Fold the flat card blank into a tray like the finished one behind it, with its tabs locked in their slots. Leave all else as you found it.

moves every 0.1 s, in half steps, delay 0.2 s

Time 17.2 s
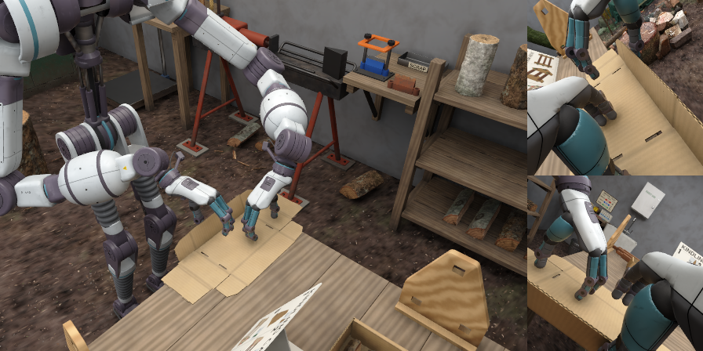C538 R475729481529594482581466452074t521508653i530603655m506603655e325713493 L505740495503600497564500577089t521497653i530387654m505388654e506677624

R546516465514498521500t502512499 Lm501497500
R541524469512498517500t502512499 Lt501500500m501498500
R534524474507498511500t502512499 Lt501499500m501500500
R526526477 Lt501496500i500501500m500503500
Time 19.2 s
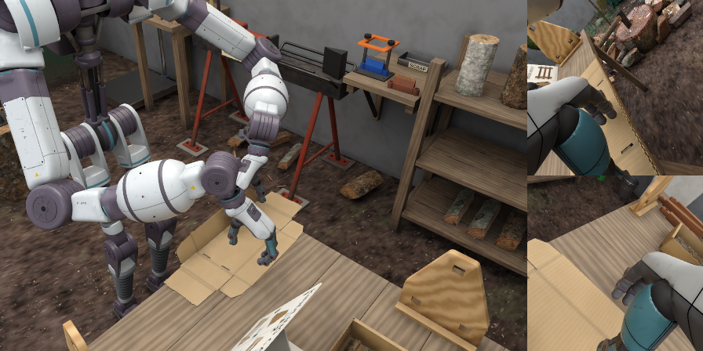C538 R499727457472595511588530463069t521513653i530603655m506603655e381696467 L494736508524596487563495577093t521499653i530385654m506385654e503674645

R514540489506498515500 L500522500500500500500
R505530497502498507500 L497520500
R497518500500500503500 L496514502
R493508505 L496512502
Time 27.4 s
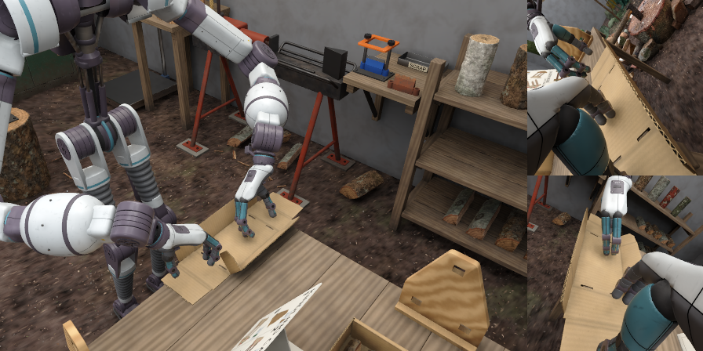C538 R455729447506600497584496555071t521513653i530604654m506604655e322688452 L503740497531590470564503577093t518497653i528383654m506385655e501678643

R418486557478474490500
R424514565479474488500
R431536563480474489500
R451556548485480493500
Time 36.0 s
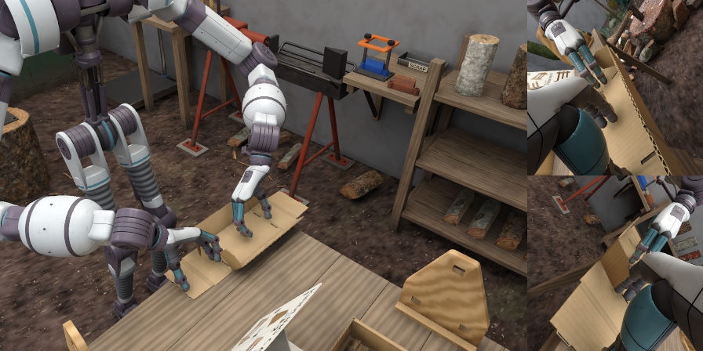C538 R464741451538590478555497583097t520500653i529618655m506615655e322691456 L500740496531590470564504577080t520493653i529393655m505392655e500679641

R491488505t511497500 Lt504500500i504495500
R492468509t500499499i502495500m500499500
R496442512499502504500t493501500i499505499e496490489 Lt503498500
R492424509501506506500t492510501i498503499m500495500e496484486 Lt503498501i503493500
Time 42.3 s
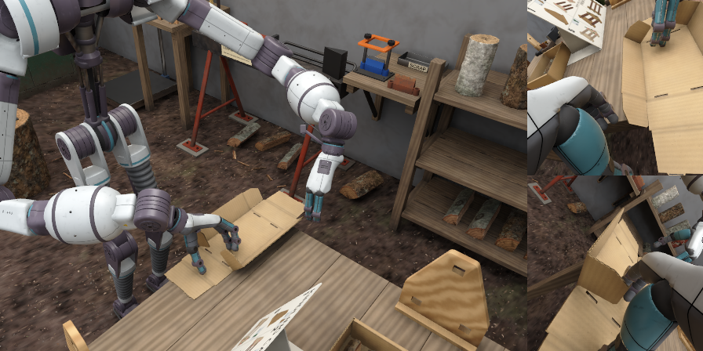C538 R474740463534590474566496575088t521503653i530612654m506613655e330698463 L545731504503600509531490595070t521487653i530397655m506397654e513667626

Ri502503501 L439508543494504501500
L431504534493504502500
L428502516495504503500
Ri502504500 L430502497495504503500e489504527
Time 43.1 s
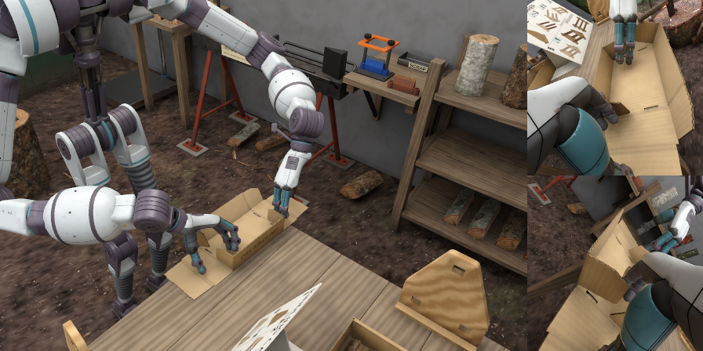C538 R474740463534590475566496575088t521504653i530612655m506613655e330698463 L520735511501600501534499594069t521487653i530397655m505399654e507671641

L494518441496504502500
L502516460m500497500
L505510481m500498500
Rt503501501 L503508493
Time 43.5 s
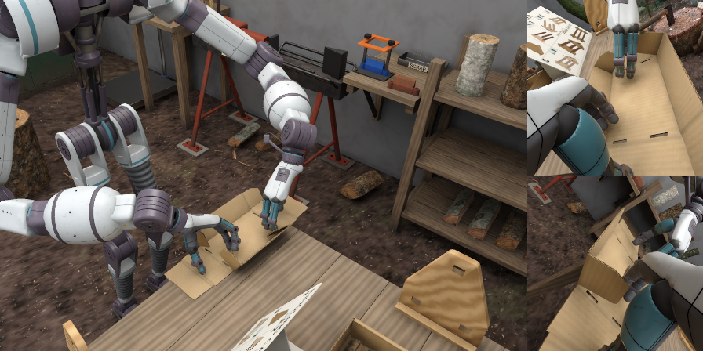C538 R474740463534590474567496575088t521504653i530612654m506613655e330698463 L514738500499600498537503593070t521487653i530397655m506397655e506676633

Lm499495501
Lm499494501
L504504501500500500500
L506498518m499493501
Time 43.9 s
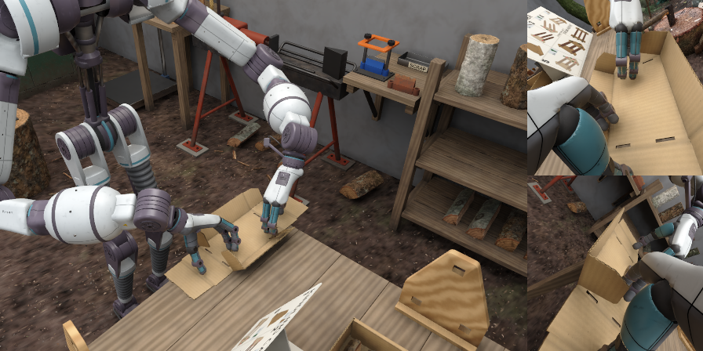C538 R474740463534590474567496574088t521504654i530612654m506613655e330698463 L515738497499600497537503593069t521487653i530397655m506399654e505676631

R503532497 L513492541
L527484571
R503534497i502503501 L536478592500500500500
Rt503500500 L531468598498506496500m500502500
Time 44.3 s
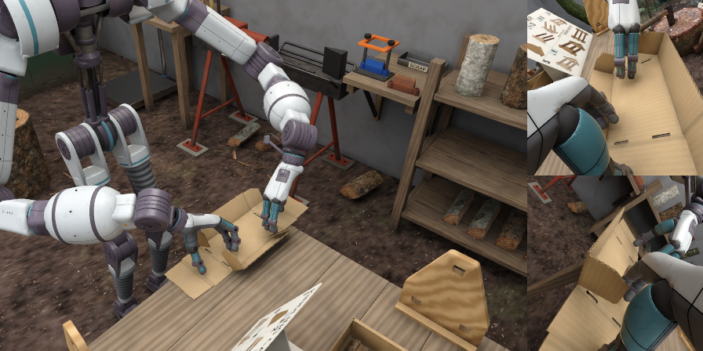C538 R474740463534590474567497574088t521504654i530612654m506613655e330698463 L516737503499600497538503593072t521487653i530397655m505393655e506673639

L515460592496512492500m501504500
Rt502500500i502502500 L490452585494518485500
Rt501503500i501499500m500498500 L466456580494522479500
Rt501506501i500496500m500497500 L443470577493526477500
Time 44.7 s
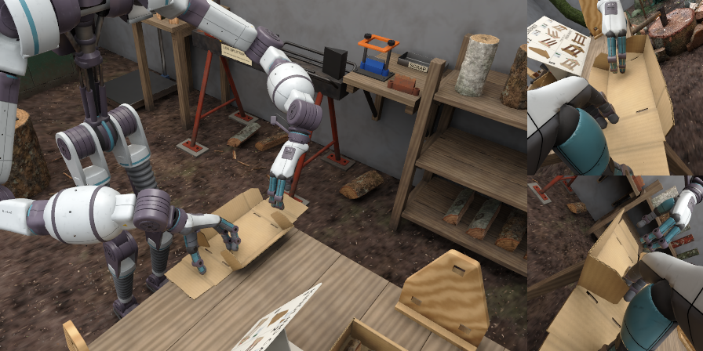C538 R474740464534590474566496575088t521504653i529612655m506613655e330698463 L520729523504600494543504590071t521487653i530397655m506395655e506663658

Rm500498500 L432490571492526475500
Rt502504501i501498501 L427518564492526475500e479448576
Rt502503500i502499500m500501500 L430540554494524479500
Rt502502500 L451560535496518486500
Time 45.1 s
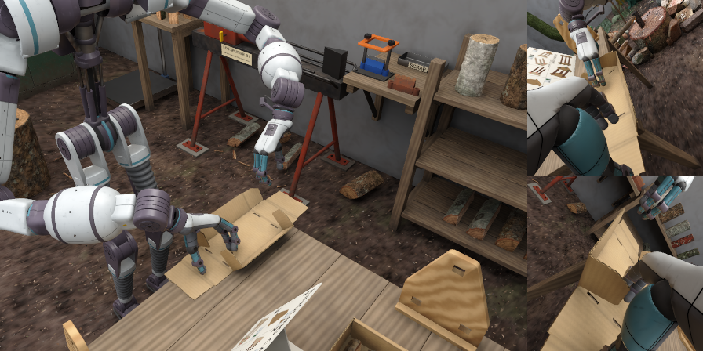C538 R474740464534590474566496575087t519503653i528611655m506610655e330699463 L509723538520597486558500581070t521487653i530397655m506396655e502652677

Rt502503500 L477568512498512493500
Rt502502501 L510560485
Ri502500501 L536540465503502503500
Rt502501501m500501500 L553518448505500507500
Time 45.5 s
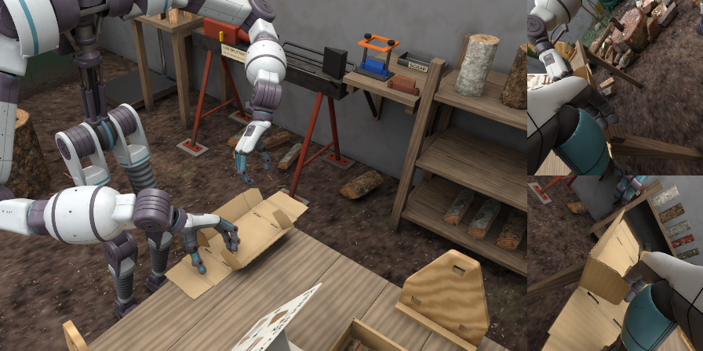C538 R474741464534590474567496575088t519503653i528611654m506611655e330699463 L500734545528594480567496574070t521488653i530397655m506396655e499653680

Rt502501500 L555504439506498508500
Rt502502500i502500501 L547498430506498508500
Rt502506500i502497500m500499500 L535498423508498506500m499500500
L516498417506500505500
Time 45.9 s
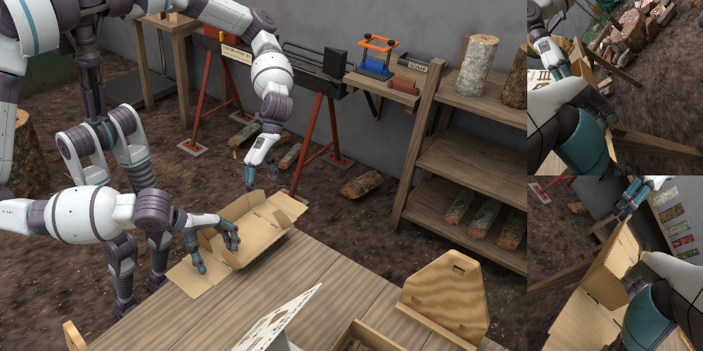C538 R474740464534590474567496575088t520503653i528611654m506612655e330699463 L509737535524595482567497574070t522488653i530397655m507397655e502661667

Rt502504501i502498501 L497500415506498505500
Rt502503501i502499501 L475506423508498506500m499498499
Rt502502501m500501500 L456508436506498508500
Ri502500500 L443510462506500505500i499498500
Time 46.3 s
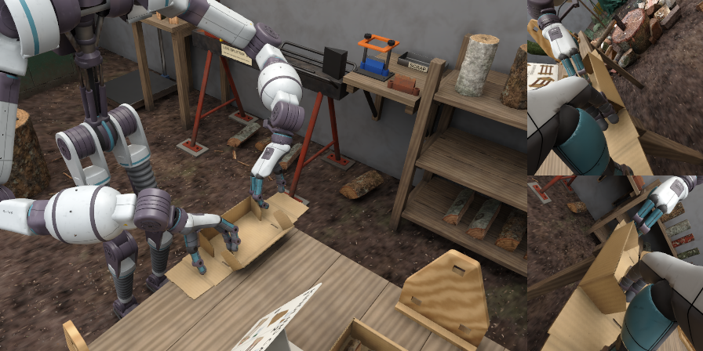C538 R474741464534590474567496574088t520503653i528611654m506611655e330699463 L511737521521597486567497574069t522488653i530398655m506398655e504668655

Rt502503500i502499500 L443512485505500504500
Rt502505500i502498500m500499500 L458510497503500503500m501500501
L482504500502498504500
Rt502504501i502498501 L513498500502494507500
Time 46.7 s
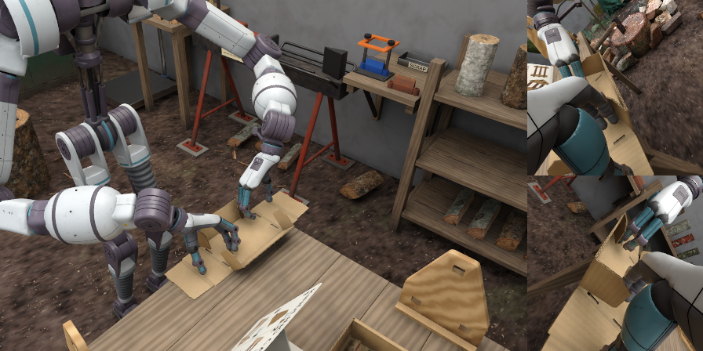C538 R474741464534590474567496574088t519503653i528611654m506612655e330699463 L499738513516598490567496574070t522488653i529397655m505396654e503674646

Rt502503501i502499501m500501500 L539494503501488511500i502498500
Rt502502501 L567484519500480516500
Rt502501500i502500501 L581476537500472518500i501499500
L567454541500470518500i500500499
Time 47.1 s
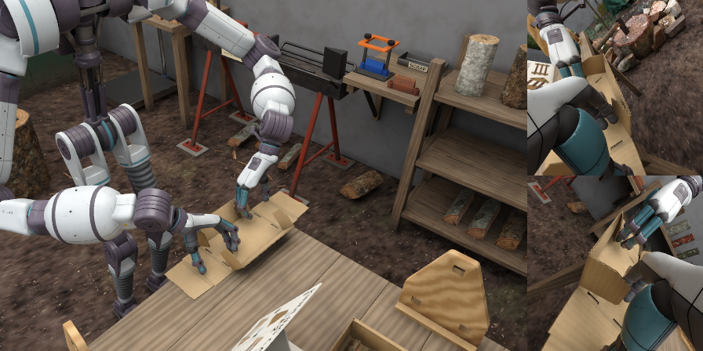C538 R474741464534590474567496574087t519504653i528611654m506611655e330699463 L501737513513599492564498577071t522488653i529396655m506396655e504673646

Rt502503500i502498501m500499500 L536436535500468518500i500501500
L503436518500466516500
Rt502503500i502500500 L482454503501464511500
Rt502502500m500501500 L468476492503462505500
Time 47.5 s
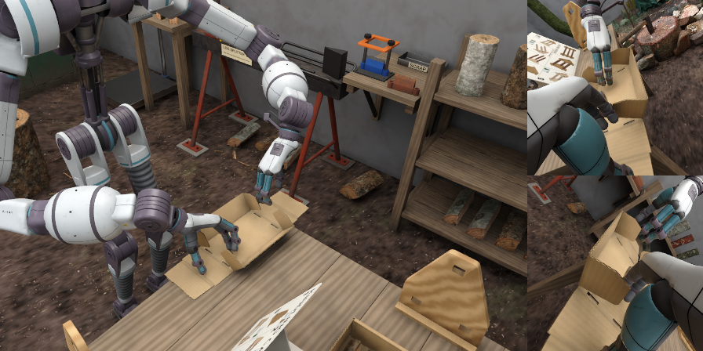C538 R474741464534590474566496575088t519503653i528611655m506611655e330699463 L513726522501600493543506590071t521488653i530396654m506396655e505665658

Rt502501500i502500500 L460490488504460501500
L459498487503460500500
Rt502500501 L459498487503460500500
L460500486500460500500
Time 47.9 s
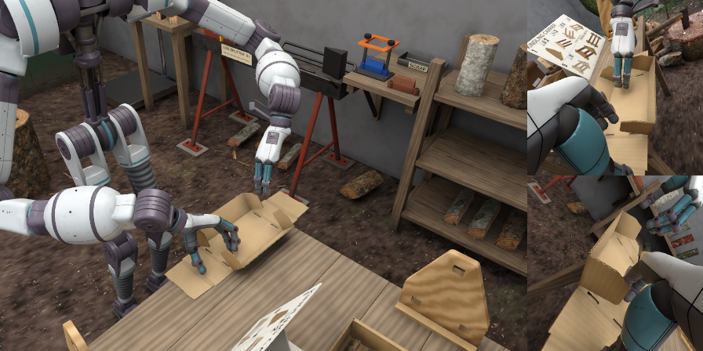C538 R474741464534590474567496575088t519503653i528611654m506612655e330699463 L505721521499600495517505598070t522488653i530397655m506396655e502666661

Ri502501501 L460502480498458499500
L461512478496460499500
L462520474494460498500
Rt502502500i502500500 L463524473493460497500
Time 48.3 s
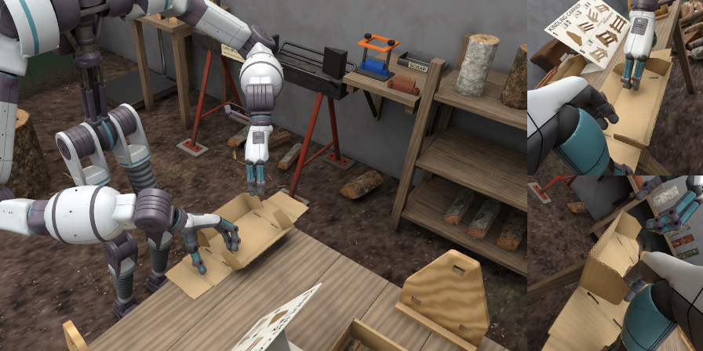C538 R474741464534590474567496574088t519503653i528611654m506612655e330699463 L498720519501600495491505600070t521488653i530397655m506396655e498672661

Rt502505500i502498500m500499500 L464526471491462495500
Rt502506501m500498500 L470532470491464495500
Rt502505501m500499500 L480540468493466497500
Rt502503501i502499501 L495544462494472498500
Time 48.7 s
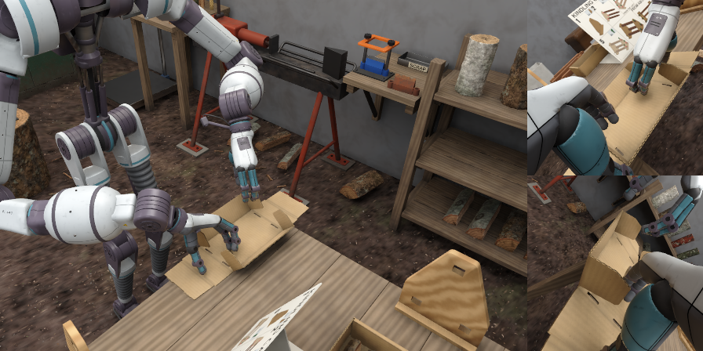C538 R474741464534590474567496574088t519503653i528611654m506612655e330699463 L489724513505599489461512592070t521488653i530397655m506396655e481690656

Rt502502500m500501500 L510542456497476497500
Rt502501500i502500501 L525522451498478496500e473538442
L533498447500480497500e487530433
Rt502501500 L532472451503480503500e499522425
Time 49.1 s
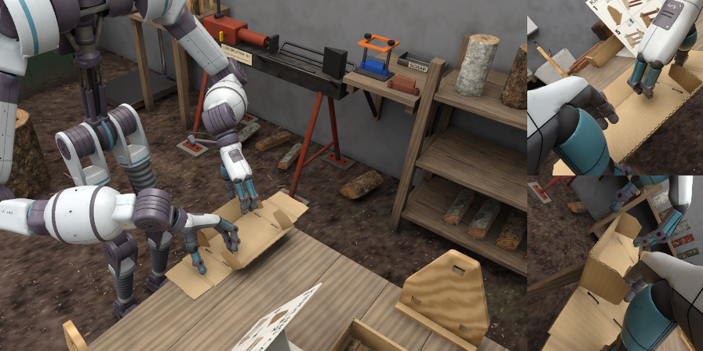C538 R474741464534590474567496574087t519503653i528611654m506611655e330699463 L488730507508599487446516583070t522488653i530397655m506396655e472699650

Rt502500500m500501500 L524460461508480506500
L520456470511480509500t500498500
Ri502501500 L517464475511484509500
L511480483508492506500
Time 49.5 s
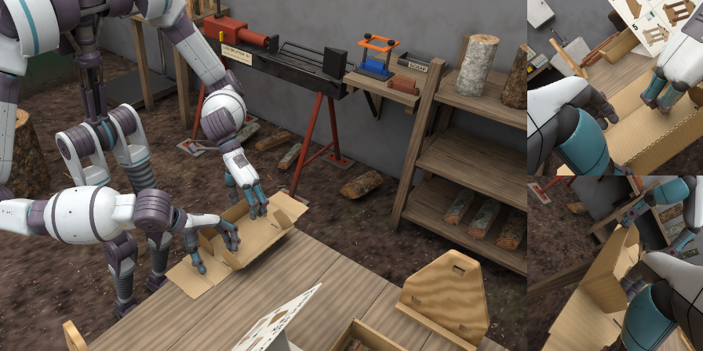C538 R474741464534590474566496575088t519503653i528611655m506612655e330699463 L493726498509599489434514574072t521489653i530397655m506396655e471704635

L508494491
hold
hold
hold
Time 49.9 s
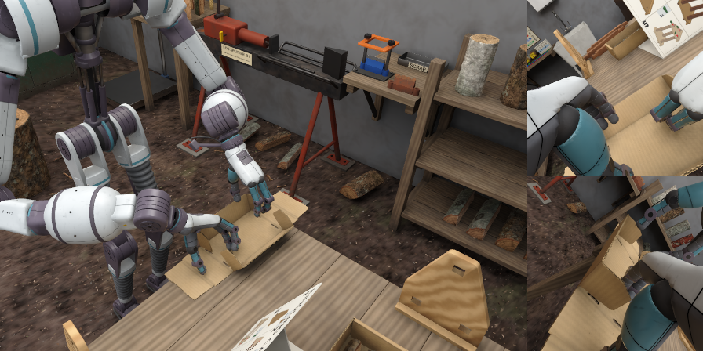C538 R474741464534590474567496575088t519503653i528611654m506612654e330699463 L495721495505600495428507569070t521487653i530397655m506396655e472705626

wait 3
L505504497
hold
hold
L503504497
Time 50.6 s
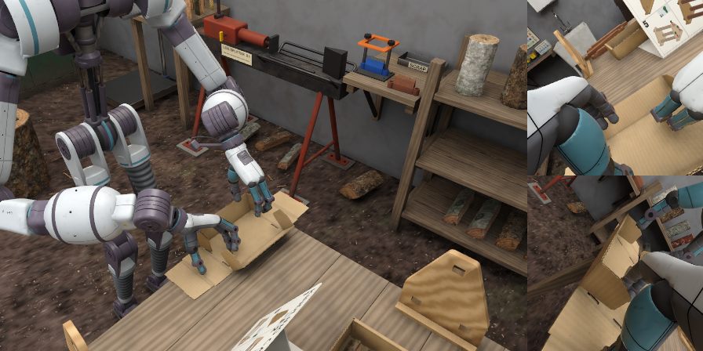C538 R474741464534590474567496575088t519503653i528611654m506612654e330699463 L495721495505600495429507570070t521487653i530397655m506396655e472705626

hold
Li500499500
Lt500507500i500490498m500497499
Lt499524499i500472493m500483497
Lt500543489i499460486m500461488
Lt500545481i500456479m500452481
Lt499532481m500466483
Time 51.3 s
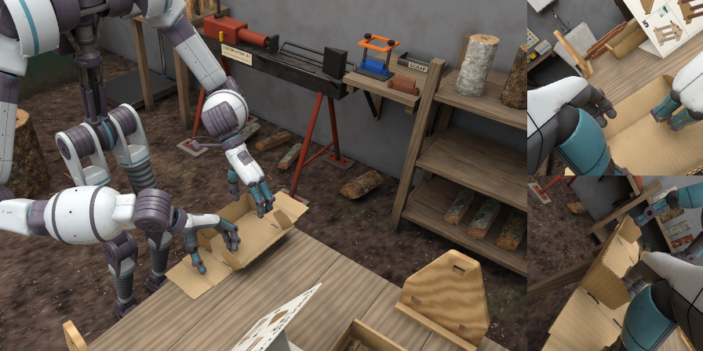C538 R474741464534590474567496575088t519503653i528611654m506612654e330699463 L495721495505600495429507570115t521510652i530371649m506379651e472705626

Lt499517486i500483488m500484490
Lt501507493m500491494
Li500498498m500494496
Lt501502498
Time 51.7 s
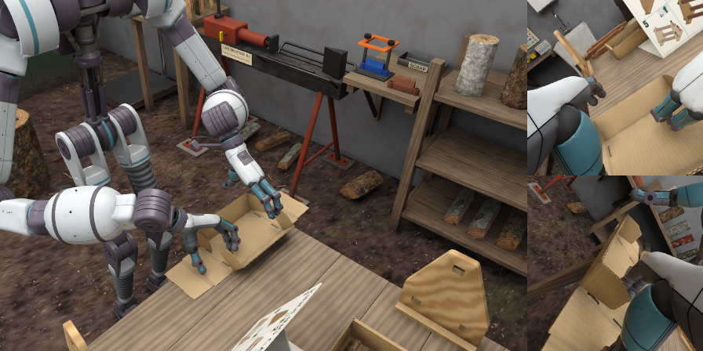C538 R474741464534590474567496575088t519503653i528611654m506612654e330699463 L495721495505600495429507570119t520543632i530341631m506344634e472705626

Lt500501498
L507506495502498501500
L514512486506498508500
L527520473513498513500
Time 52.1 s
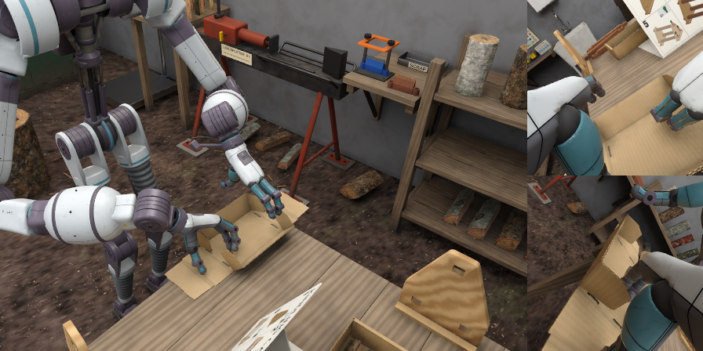C538 R474741464534590474567496575088t519503653i528611654m506612654e330699463 L495721495505600495428507569119t521544630i530341630m506340632e472705626

L541530459519496521500
L548540454524496525500
L539552462521496522500
L523562478515498517500
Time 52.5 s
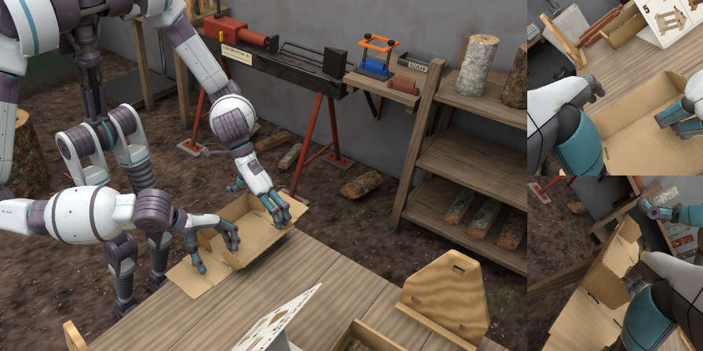C538 R474741464534590474567496575088t519503653i527611654m506612654e330699463 L500725490494600505427493568119t521544630i530341630m506340631e475704617

L501558498
L487540513
L475514524e489508535
L469494529497500495500e491506539
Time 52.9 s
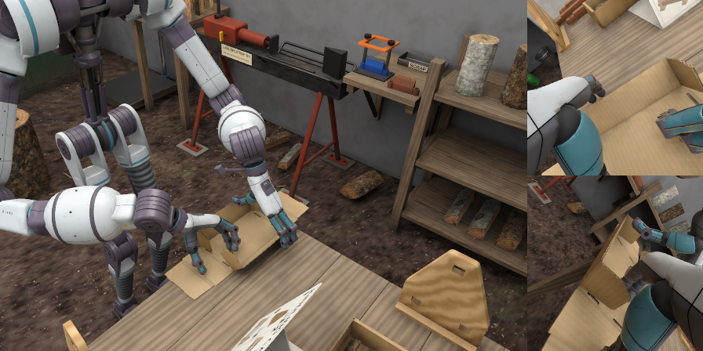C538 R474741464534590474567496575088t519503653i528611654m506612654e330699463 L502736488484598514428479566119t521544630i530341630m506340631e475704609

L468486530495500493500e489506542
L467492528495500493500
L476502519492500491500
L487514513487500487500
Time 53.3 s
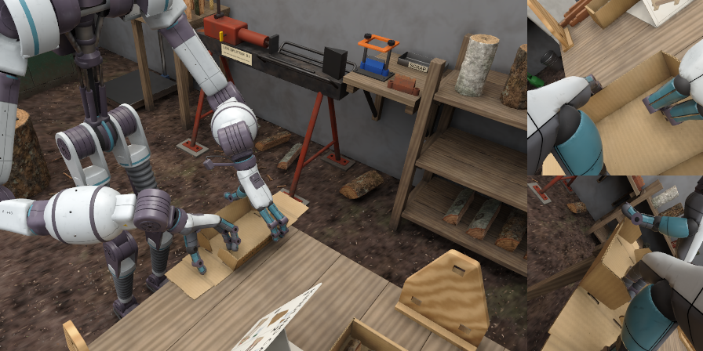C538 R474741464534590474567496575088t519503653i528611654m506612654e330699463 L495734495489599510427485566119t521544630i530340630m506340631e473706617

L496524505485500483500i499500501
L500526500484500482500
L501524498487500484500i499501502
L501520498490500490500
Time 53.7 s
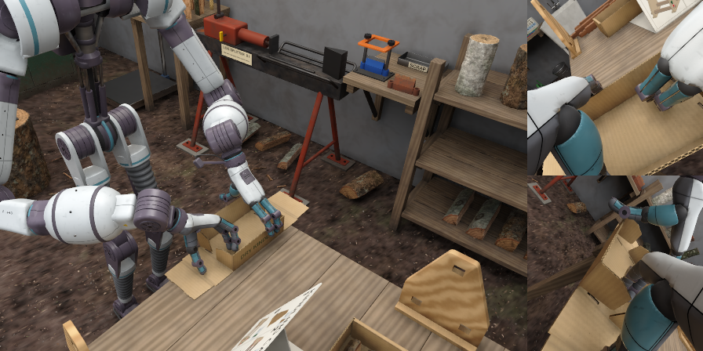C538 R474741464534590474567496575088t519503653i528611654m506612654e330699463 L494736496498600502426498567119t521544630i530339630m506340631e469707624

L507514495i500503502
L512512489498500499500
L517512485i500503502
L517514485498500499500
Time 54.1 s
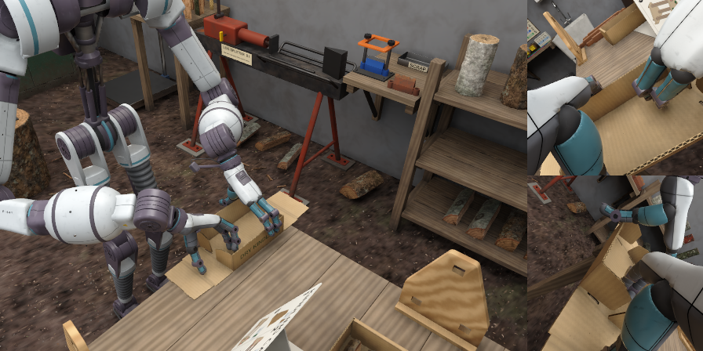C538 R474741464534590474567496575088t519503653i527611654m506612654e330699463 L494738495505600496426507567119t521545629i530340630m506340631e466708629

L515516491497500497500t501499501i500502501
L510516498495500496500i500502501m500502502
L506514502497500495500i500501501m500506506
L503512503498500496500i500501500m500509508
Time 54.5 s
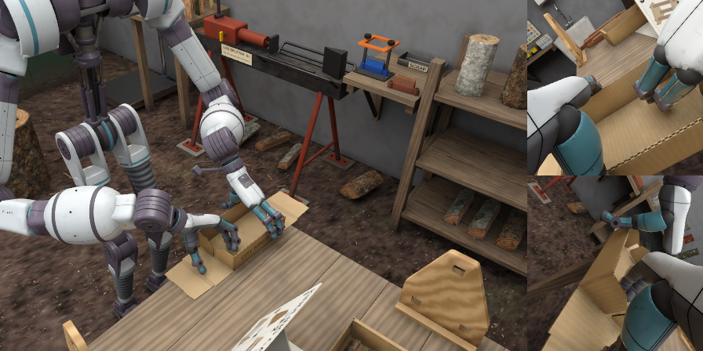C538 R474741464534590474567496575088t519503653i527611654m506612654e330699463 L496740494507600493426510567119t521545630i530340631m506340632e465708629

L504512501498500499500m500511509
Li500501500m500511509
Lt500498502i500502502m500498499
Lt499495503i500503502
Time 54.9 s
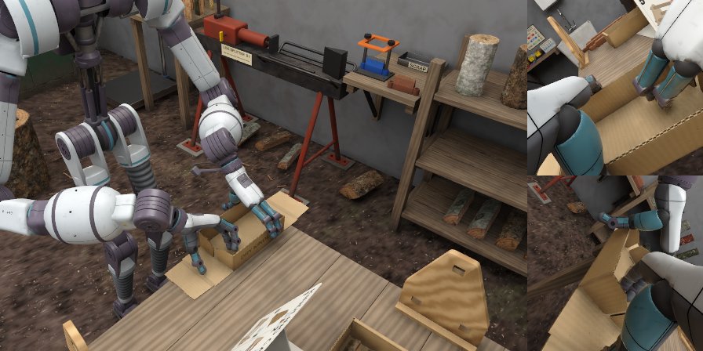C538 R474741464534590474567496575088t519503653i527611654m506612654e330699463 L496741495509599492427512567119t522545630i530341630m506349641e465708631

L504510498t499495504m500496495
Lt500495503i500503502m500501499
Lm500502501
R503528493t502500501 Li500503503m500502502
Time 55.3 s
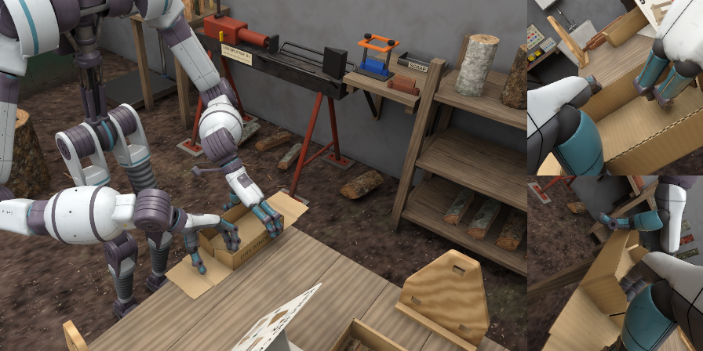C538 R474741464534590474567496575088t519503653i527611654m506612654e330699463 L496741495509599492426512567119t521541632i530343632m506347638e465708630

R502518491t502499501i502501501m500501500
R502504491i502502500m500502500 Lm500501501
R501480493t502498500i502502500 Lm500501501
R496452492i502500500m500499500
